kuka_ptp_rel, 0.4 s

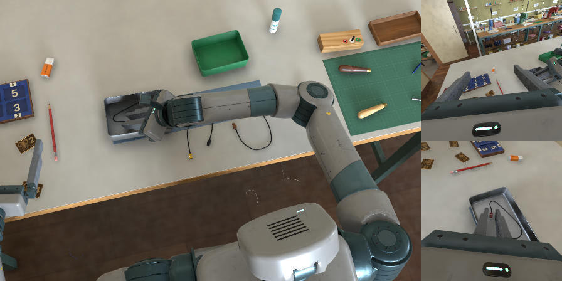R joints 73 2 -78 102 -130 69 37, 562 264 844, 32 59 -74, 88 -48 0, 20. L joints -1 52 67 139 -97 90 10, 427 522 1086, 95 -13 -30, -14 -99 -1, 128. Torso joints 571. Camera -27 191 2118, 36 -11 -93, -17 -98 5

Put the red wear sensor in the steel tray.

R: PTP_REL {A1 4.18, A2 0.81, A3 3.66, A4 3.29, A5 4.36, A6 3.96, A7 1.31}
R: GRIP(43.8)
